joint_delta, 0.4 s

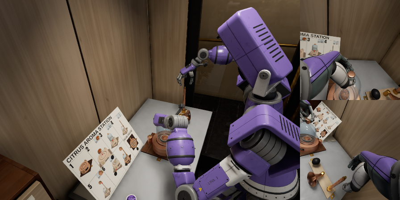R joints 47 92 -36 100 103 -56 -19, 413 -430 1125, 0 0 -100, 91 41 0, 52, tips 15 14 124, 24 80 125, 6 80 125, -10 40 66. L joints 41 24 -43 126 26 -74 82, 426 -51 1089, 6 -70 -71, -100 -8 -1, 19, tips 16 -30 124, 23 -64 125, 7 -64 124, -10 -43 56. Torso joints 531. Base. Camera 139 681 1749, 37 -74 -55, -91 -41 -5

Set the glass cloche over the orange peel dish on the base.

R500500500500500500500501t500500500i500500500m500500500r500500500 L481504494490484526493485t501485496i499507498m500508497r500500500
